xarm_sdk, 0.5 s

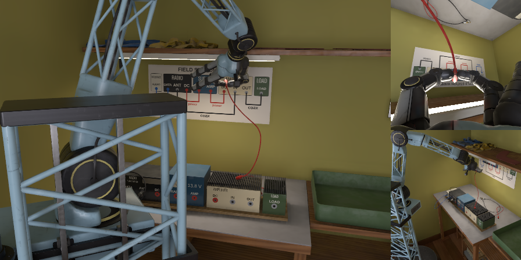R 474 -577 485, 72 -21 -66, 32 95 5, 5, tips 0 -16 158, 30 127 155, 0 12 160, -30 127 155. Base. Camera -719 98 636, 88 -40 -24, -41 -91 1
arm.set_servo_cartesian([474.3, -576.8, 484.5, 175.9, 48.6, 158.4])
arm.set_gripper_position(26)
arm.move_thumb(0.0, -16.4, 158.2)
arm.move_index(30.3, 126.7, 154.9)
arm.move_middle(0.0, 11.5, 160.5)
arm.move_ring(-30.3, 126.6, 155.2)
base.move(0.0, 0.0, 0.0)

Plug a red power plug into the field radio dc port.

arm.set_servo_cartesian([544.7, -491.7, 384.0, 170.9, 41.1, 144.0])
arm.set_gripper_position(0)
arm.move_thumb(0.0, 1.4, 146.1)
arm.move_index(30.3, 127.2, 154.5)
arm.move_middle(0.0, -16.5, 139.5)
arm.move_ring(-30.3, 126.7, 155.3)
base.move(-0.1, 0.0, 0.0)
